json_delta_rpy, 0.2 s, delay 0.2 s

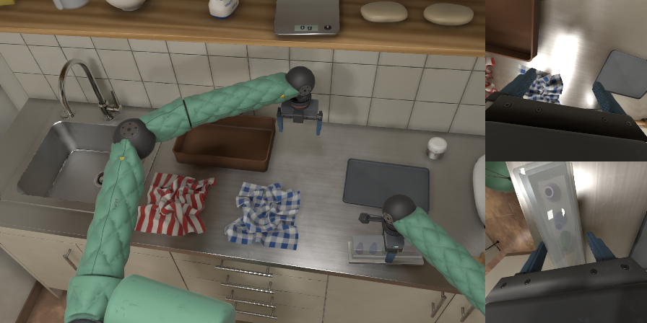R 579 -440 53, 0 0 -100, 99 12 0, 76. L 875 -137 218, 0 0 -100, 0 -100 0, 110. Base. Camera -120 -258 1351, 58 20 -79, 20 -98 -10

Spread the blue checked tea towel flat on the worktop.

{"right": {"position": {"x": -0.8, "y": 12.6, "z": 19.8}, "rotation": {"roll": 0.0, "pitch": -0.1, "yaw": -4.4}, "grip": 0.66}, "left": {"position": {"x": -5.2, "y": 0.8, "z": -5.7}, "rotation": {"roll": 0.0, "pitch": 0.0, "yaw": 1.4}, "grip": 0.93}}
